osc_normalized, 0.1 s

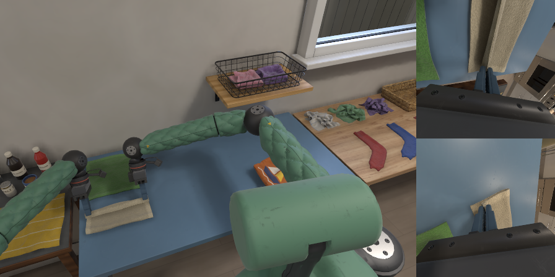R 690 193 817, -48 5 -88, -87 9 48, 4. L 703 414 817, -48 4 -88, -87 7 48, 4. Base. Camera -73 221 1714, 71 -29 -64, -39 -92 -1

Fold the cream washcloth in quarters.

[0.001, 0.001, -0.018, 0.002, 0.013, 0.000, 0.98, 0.001, -0.002, -0.017, -0.004, 0.013, 0.000, 0.98, 0.000, 0.000, 0.000]
